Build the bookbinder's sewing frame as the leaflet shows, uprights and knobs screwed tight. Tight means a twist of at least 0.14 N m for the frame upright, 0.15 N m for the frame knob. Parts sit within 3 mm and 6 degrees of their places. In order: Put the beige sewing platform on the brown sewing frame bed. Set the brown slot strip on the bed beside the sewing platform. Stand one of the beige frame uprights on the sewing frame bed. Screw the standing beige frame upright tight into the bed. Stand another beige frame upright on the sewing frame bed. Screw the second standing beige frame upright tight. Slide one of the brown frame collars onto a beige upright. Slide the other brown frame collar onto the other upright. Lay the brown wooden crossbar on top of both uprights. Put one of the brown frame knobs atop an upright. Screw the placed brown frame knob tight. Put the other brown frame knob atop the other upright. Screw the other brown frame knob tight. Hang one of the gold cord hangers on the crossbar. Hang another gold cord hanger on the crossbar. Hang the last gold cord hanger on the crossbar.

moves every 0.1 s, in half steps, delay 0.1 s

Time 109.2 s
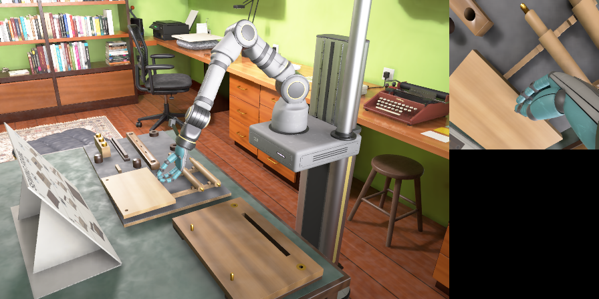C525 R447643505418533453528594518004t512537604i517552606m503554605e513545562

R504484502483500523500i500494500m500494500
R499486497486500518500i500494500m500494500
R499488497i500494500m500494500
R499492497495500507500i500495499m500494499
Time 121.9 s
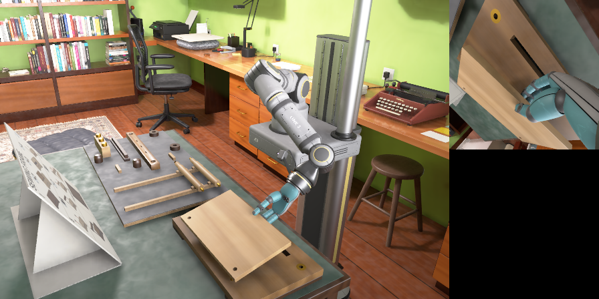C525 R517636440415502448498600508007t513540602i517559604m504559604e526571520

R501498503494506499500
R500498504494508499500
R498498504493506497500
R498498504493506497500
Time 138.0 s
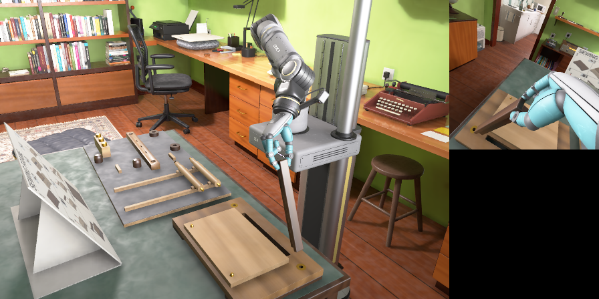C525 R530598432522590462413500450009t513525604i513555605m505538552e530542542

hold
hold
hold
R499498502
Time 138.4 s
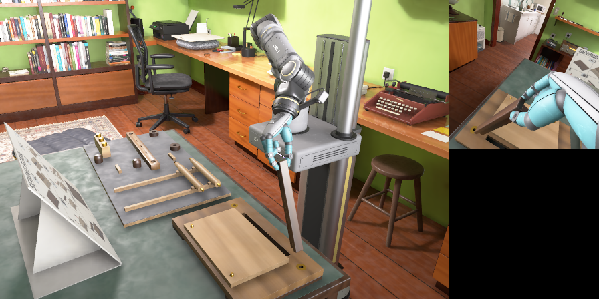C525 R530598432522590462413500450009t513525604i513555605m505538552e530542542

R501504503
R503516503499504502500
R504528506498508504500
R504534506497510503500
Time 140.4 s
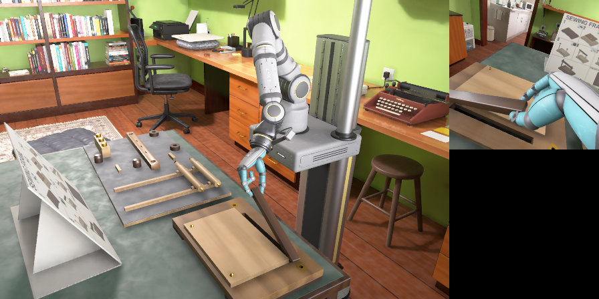C525 R517631456520587454410498457009t514525604i513554605m505538552e526540549

R473544543500498500500e443530525
R473540543e438534532
R477530533500496500500e447530531
R485518524e459524524
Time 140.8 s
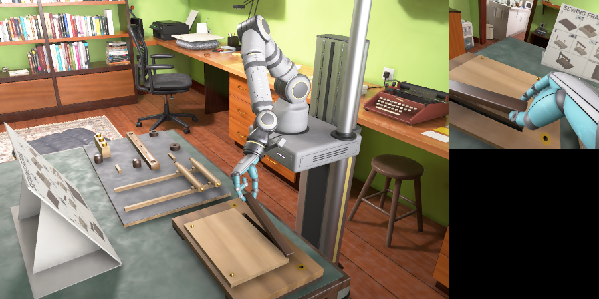C525 R513638461520587454410498457009t514525604i513554605m505538552e520544552

Re473516517
hold
hold
hold
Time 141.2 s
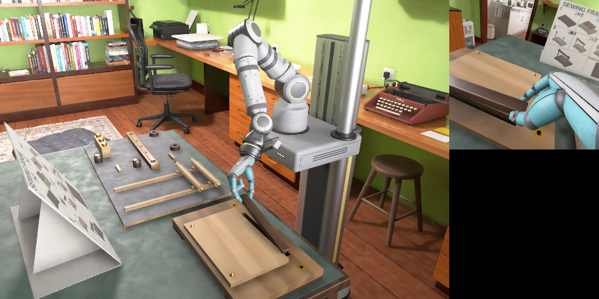C525 R511640464520587455411498455008t514525604i513554605m505538552e514547555

Rt499510497
hold
hold
R493492506
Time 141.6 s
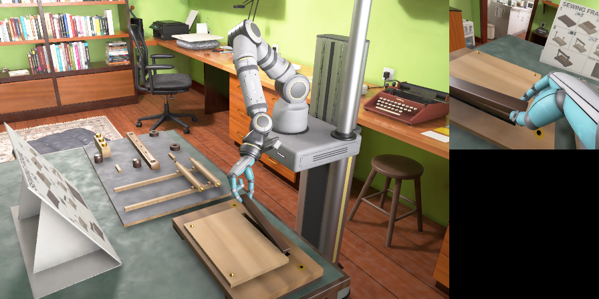C525 R512640464521587455411498455007t513526604i513554605m505538552e514547555

R491482511e503490519
R487476514e503488528
R487476514500498500500e501490529
R493486506e494500519
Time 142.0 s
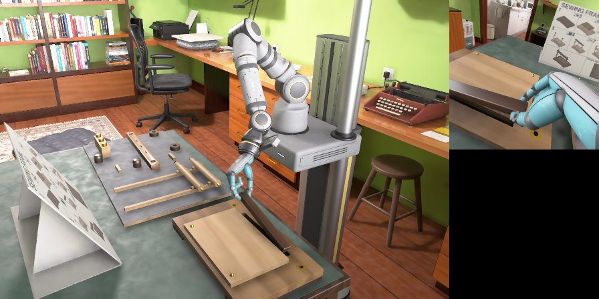C525 R511638465520587455410498455008t513526604i513554605m505538552e514546557

R498496499e487510510
R501504492e480518500
R503508488e479522497
R503510488
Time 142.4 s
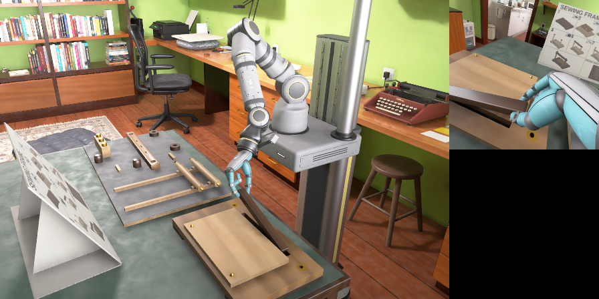C525 R510637466521587455411498455009t512525604i513554605m505538552e512547559

R505512489
R504516491
R502516495
R502514496498502499500t502510497
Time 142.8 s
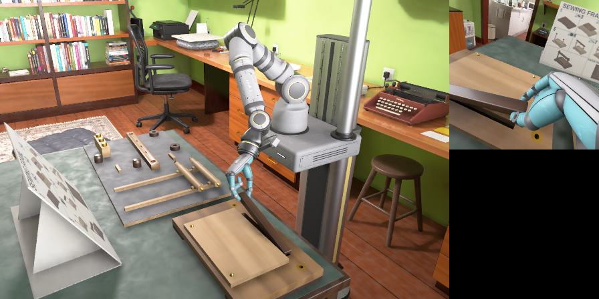C525 R511639464521587455411498455009t512525604i513554605m505538552e510550558

hold
R500504500
hold
hold
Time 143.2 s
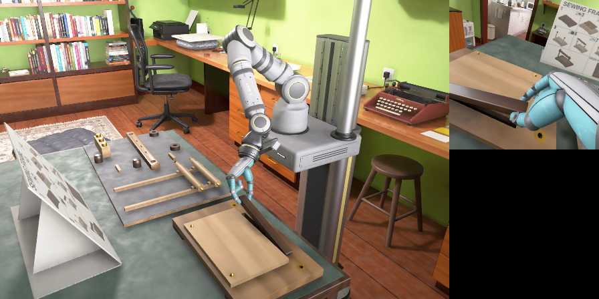C525 R511640463521586454411498455009t513525604i513554605m505538552e509552557

hold
hold
R500508500
R502518501
R503526499
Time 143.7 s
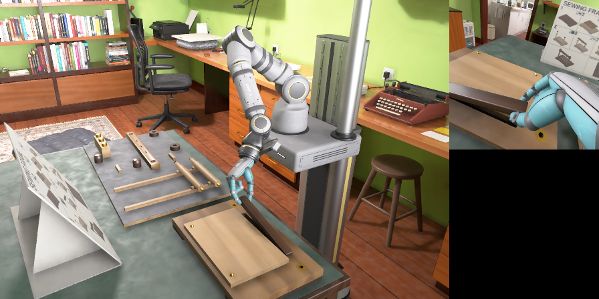C525 R511641463521586454411498455009t513525604i513554605m505538552e509552557

R503528499
R503524499
R503518499t501508498i501493498e485522494
R502512501t500503499i500497499e488516497
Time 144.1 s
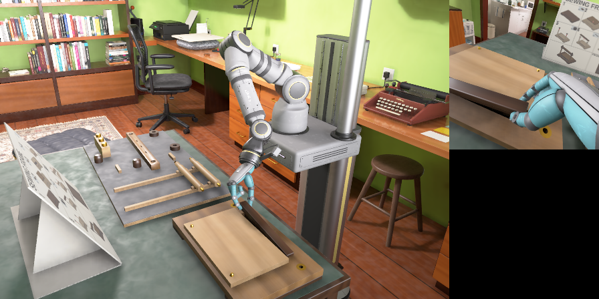C525 R512646463521586454411498455009t513525604i513555605m505538552e506556555

R500506500t500499500i500501500e491510500
Rt500498500i500501500e496506500
Rt501498500i501501500
Rt501498500i500502500
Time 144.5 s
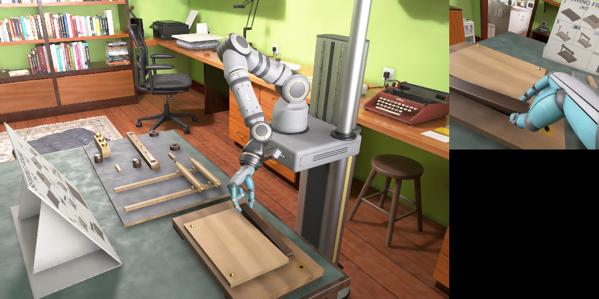C525 R512646463521586454411498455012t512523604i513557605m505538552e505557555

Rt501494500i500505500m500499501
Rt500494500m500499505
Ri500504500m500498506
Rm500499506
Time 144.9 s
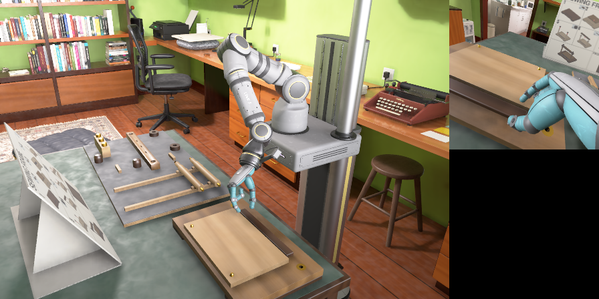C525 R512646463521586454411498455019t513517604i513561605m505537556e505558555

R499498502m500500505
R499494502m500500504
R499472502
R499448502
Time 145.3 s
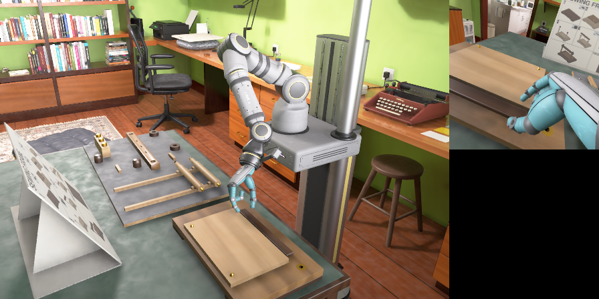C525 R512646463521586454410498455020t513516604i513562605m505536562e506557556

R500430500
R500428500
R500446500
hold
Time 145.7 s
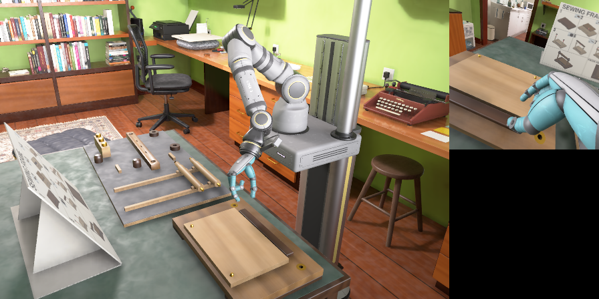C525 R512635463521586454410498455020t513516604i513562605m505536562e511549559

hold
hold
hold
hold
B501503500
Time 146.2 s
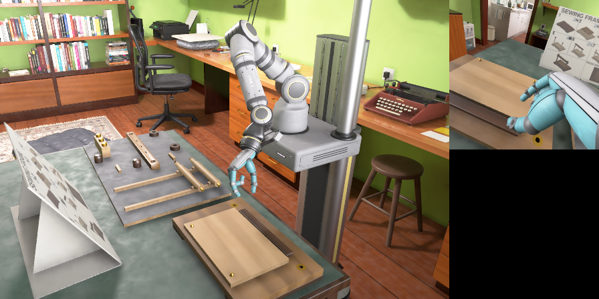C525 R512634463521586454411498455020t513516604i513562605m505536562e512548559

B503511500
B507523500
B510536500
B513547500
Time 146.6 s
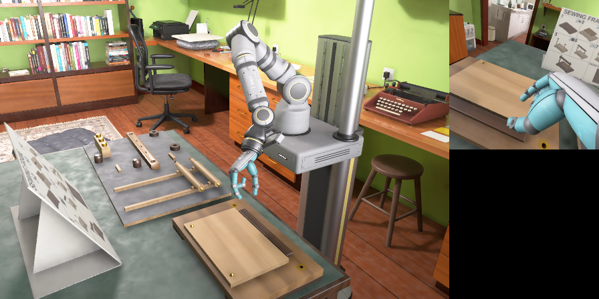C525 R514634455521586454411498455020t513516604i513562605m505536562e513548551

B515555499
B517561499
B519565500
B519567500
